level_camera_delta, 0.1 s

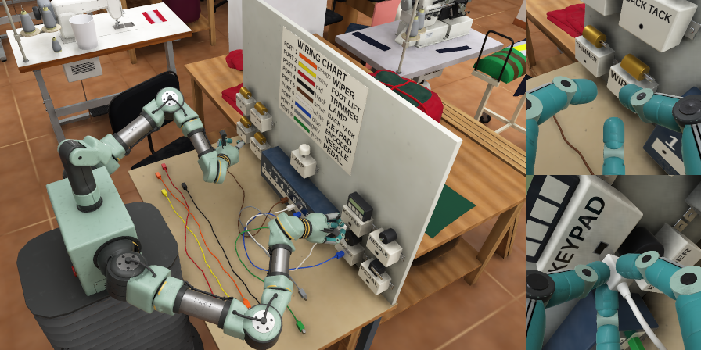R 263 1062 920, 77 46 43, -36 88 -29, 9, tips 0 -12 145, 15 2 145, -11 0 142. L -81 1064 1331, 25 25 94, 79 -62 -4, 24, tips 0 14 146, 20 -12 146, -20 -11 146. Base. Camera 1287, 2 68 74, 100 -2 0

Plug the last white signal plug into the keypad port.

R504500502501500499491t500502499i476495486m520498489 L500500500500500500501t500500500i500500499m501500499 B500500500
